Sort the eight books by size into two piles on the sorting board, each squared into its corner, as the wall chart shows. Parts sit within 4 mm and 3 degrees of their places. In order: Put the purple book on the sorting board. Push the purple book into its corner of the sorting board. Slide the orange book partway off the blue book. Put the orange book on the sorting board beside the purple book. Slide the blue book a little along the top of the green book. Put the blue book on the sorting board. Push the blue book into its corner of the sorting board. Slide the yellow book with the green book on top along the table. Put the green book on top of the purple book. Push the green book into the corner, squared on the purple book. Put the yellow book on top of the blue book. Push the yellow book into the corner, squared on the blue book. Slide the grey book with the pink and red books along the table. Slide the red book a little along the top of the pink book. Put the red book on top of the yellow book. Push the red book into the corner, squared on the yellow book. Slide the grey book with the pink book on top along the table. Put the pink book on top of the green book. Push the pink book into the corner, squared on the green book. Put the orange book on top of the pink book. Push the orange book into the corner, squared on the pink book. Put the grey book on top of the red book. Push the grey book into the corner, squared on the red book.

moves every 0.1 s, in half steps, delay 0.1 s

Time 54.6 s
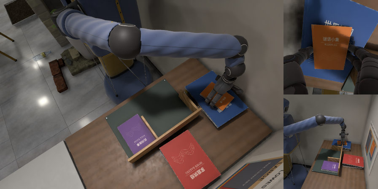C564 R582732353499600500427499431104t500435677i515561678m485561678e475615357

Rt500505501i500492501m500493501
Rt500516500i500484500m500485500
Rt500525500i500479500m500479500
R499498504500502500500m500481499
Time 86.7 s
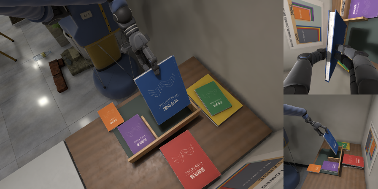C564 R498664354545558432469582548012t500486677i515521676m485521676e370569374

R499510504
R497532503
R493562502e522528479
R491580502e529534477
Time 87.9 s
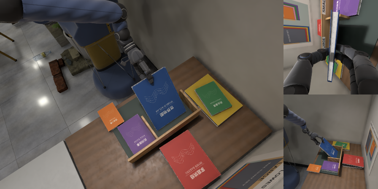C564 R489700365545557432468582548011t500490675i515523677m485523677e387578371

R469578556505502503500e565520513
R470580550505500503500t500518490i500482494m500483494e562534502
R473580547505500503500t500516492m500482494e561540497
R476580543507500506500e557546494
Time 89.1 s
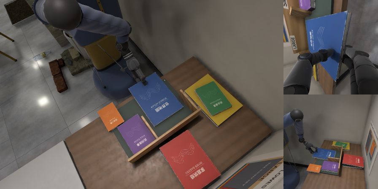C564 R479741384542564436465577554011t500495669i515529680m485529681e425597379

Rt500499501i500502500m500502500
Rt500499500i500503499m500503499
Rt500498500i500504500m500504500
Rt500479504i500510498m500509498
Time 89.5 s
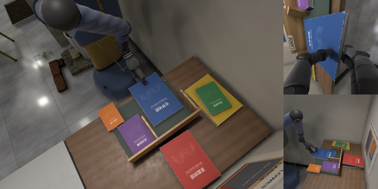C564 R479742384541567438463574556018t500491670i515532680m485532680e422597377

Rt500470505i500510498m500510498
Rt500463505i500505498m500505498
Rt500481503i500500499m500500499
Rt500495502
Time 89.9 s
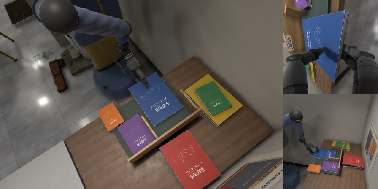C564 R479743384540568439463573557057t500460675i515540678m485540678e421598375

Rt500504501i500498500
hold
hold
hold
hold
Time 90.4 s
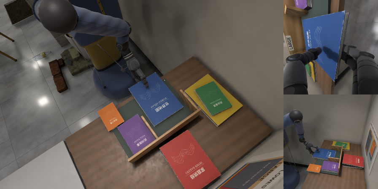C564 R479743384540568439463573557054t500461677i515538678m485538678e420598375

hold
R499498502
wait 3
R495500511
R488502522
R479494534505500503500
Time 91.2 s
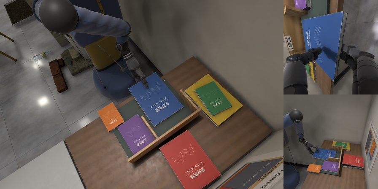C564 R478743385540568439463573557054t500461677i515538678m485538678e421598376

R473478538510500509500
R477450523514500510500
R486426505517500513500t500502500i500499500m500498500e376444459
R484434492515490512500e360446457
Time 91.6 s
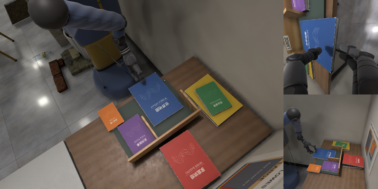C564 R472734390535576446458565564054t500461677i515537678m485538678e408589373

R477460486511478507500t500509498i500494499m500493499e361476447
R471480484509470504500t500503500i500496500m500496500e355508431
R470484480507468506500t500509498i500493499m500493499e345528422
R468490479507466506500t500499501i500499501m500500501e342544425
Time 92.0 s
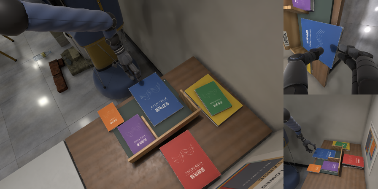C564 R467729387540581458443558558043t500467676i515533678m485532678e379587362

R466496481507464506500m500501500
R464500478505464505500t500496501
R464502478504464507500i500501500
R461504475506460510500
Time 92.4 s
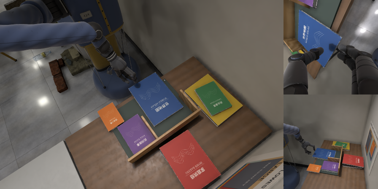C564 R460729383545585471428553545044t500466677i515533678m485533678e355595352

R458504472506454510500e347564476
R459504475504458507500e373550489
R471502484503470505500e417536495
R486500492501484504500e453524496
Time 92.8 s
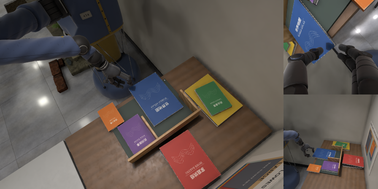C564 R451731378545588489414547521045t500465677i515533678m485533678e324607347

R496500499501492502500e478516498
R499498502
hold
hold
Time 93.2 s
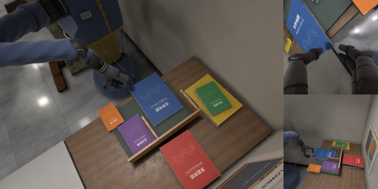C564 R450731377545589491413546518045t500465677i515533678m485533678e321608347

R499498502
hold
R506504502
R515514500
R528522497
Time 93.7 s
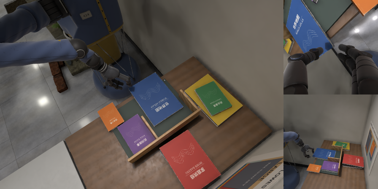C564 R451732377545589491413546518045t500465677i515533678m485533678e323609346

R537526493
R542520490
R542508488
R541498484e530502496
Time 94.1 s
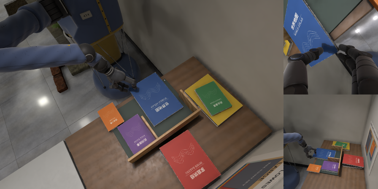C564 R459737375544589491413545518045t500465677i515533678m485533678e330611344

R542496476e527498499
R544496468m500497500e524506496
R544498466
R542496468m500496500
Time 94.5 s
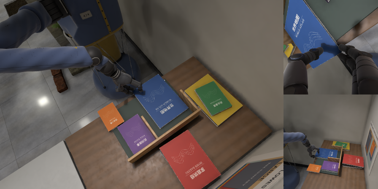C564 R469737368544589491413545518047t500465677i515533678m485536678e339611344

R539496469498500499500
R532498473m500494499
R522498479i500499500m500493499
R515498483m500492499
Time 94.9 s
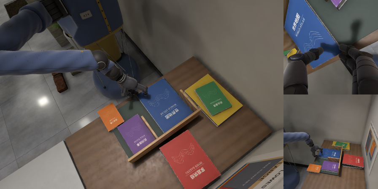C564 R475737362544589491412545518048t500465677i515535678m485536679e343613343

R511498488i500498500m500492499
R508496492m500492499
Rm500490498e498502499
Ri500496499m500488498
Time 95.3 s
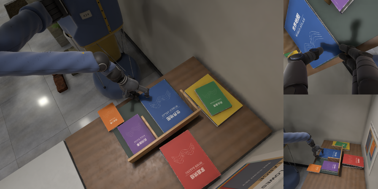C564 R476737360544590492412544518049t500465677i515536679m485538679e344612343

hold
Ri500495499m500486497
R502498499
R498498501i500494499m500485497
R488488505m500484497
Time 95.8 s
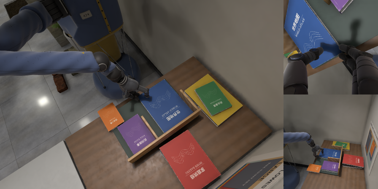C564 R475737360544590491412544519047t500465677i515534678m485536678e343612343

R475472508
R473460507i500499500
R481458508i500502500m500499499
R493468504i500503501m500505501e481484508
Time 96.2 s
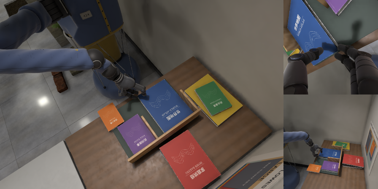C564 R471731361545589491413546518038t500465677i515530677m485522676e338610344

R497482503m500509502
Rm500509502
Ri500501500
Rm500504501
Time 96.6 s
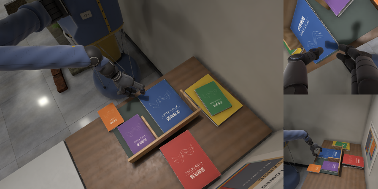C564 R470728361544589491413545518044t500465677i515533678m485531678e336608345

hold
hold
B500504500
B500517499
B500532498
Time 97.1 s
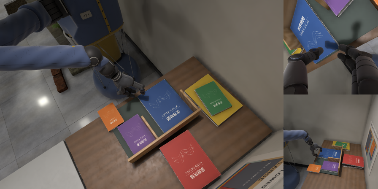C564 R471728361545589491413546518045t500465677i515533678m485533678e336608346

R508496508 B499543498
B499548498
B500544498
B500532499
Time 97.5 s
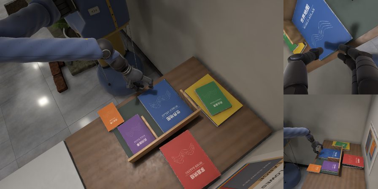C564 R487728372544589490413545519045t500465677i515533678m485533678e353607358

B500516500
hold
hold
hold
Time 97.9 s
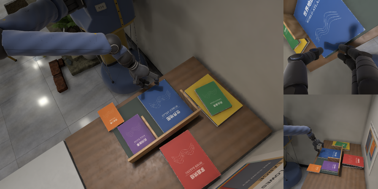C564 R490728374544589490413545519045t500465677i515533678m485533678e355608360

hold
hold
hold
hold
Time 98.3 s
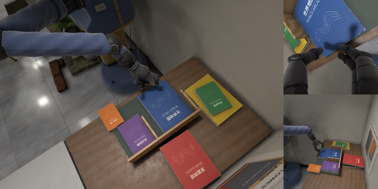C564 R491728375544589490413545519045t500465677i515533678m485533678e356608360

hold
hold
R510484503499508502500
R520470501501516502500t500496500i500504500m500504500
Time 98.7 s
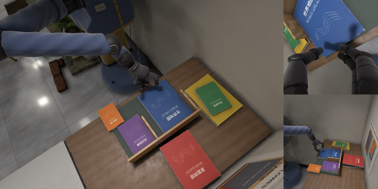C564 R491728375544589490413545520045t500465677i515533678m485533678e357607361

R539468500502528507500t500488500i500512500m500513500
R552476499502540509500t500480500i500520500m500520500
R554484498502542509500t500474500i500526500m500526500e602466521
R550488499502538507500t500472500i500528500m500528500e590474520
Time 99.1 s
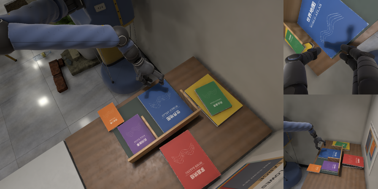C564 R499723374537591482418541540073t500451677i515547678m485547679e375599364

R544490499503534505500t500475500i500528499m500526499e580484517
R540492498503532505500t500472499i500525499m500528499
R538494498503532505500t500476498i500523498m500523498
R540494498503532505500t500473491i500527491m500528491
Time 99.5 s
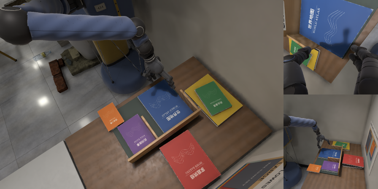C564 R508721372528593477430536561141t500417677i515580678m485581678e391596368

R542494499503530505500t500474486i500530485m500528485
R542494499503530505500t500479487
R540494498505532505500i500514491
R540492498505532503500t500494495e563506519
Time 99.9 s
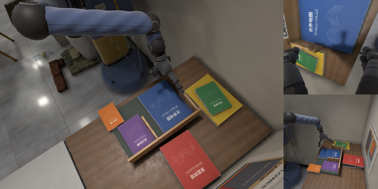C564 R517721371518595475445531577152t500389664i515611665m485610665e406596372

R540492496503530503500m500502498e559506520
R538492496503530503500e559510518
R540494498505532503500e558514517
R540494498506532502500
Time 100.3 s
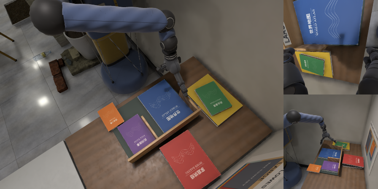C564 R524719370511596475461527588152t500385660i515613663m485613663e415597375

R540494496504530501500
R540492496504530501500
R540494498506530502500
R540494498506530502500e554506529
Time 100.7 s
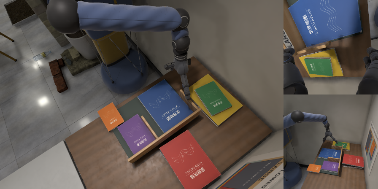C564 R534718369503598478486522597152t500385660i515614663m485613663e429601379

R538494498506532502500e556494538
R540490498504532499500e552504530
R538494496504530499500e546520520
R539496494504530499500e547528519
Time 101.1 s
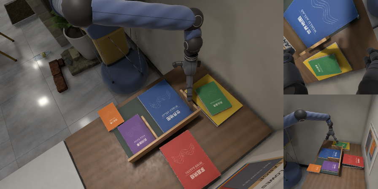C564 R542717368498598483510517598152t500385660i515614663m485613663e439602386

R540494496507530498500e547518525
R538492498507530498500e548510531
R538492498505530497500e547516527
R538494498503530497500e546524522
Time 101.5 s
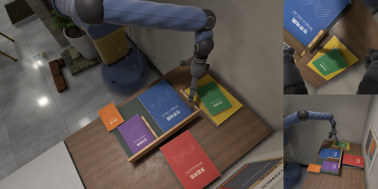C564 R549717366496599488529513595152t500385660i515614663m485613663e446603390

R538494496505532497500e545522526
R538494496505532497500e546520531
R538494496505530497500e543528526
R538496498505530497500e538536520
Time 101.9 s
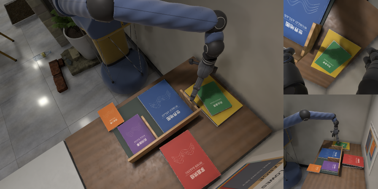C564 R559716365495600494554508584152t500385660i515614663m485613663e457608397

R538498498503530495500
R536498495503530495500
R536504497503530495500
R536510497503530495500e541538523
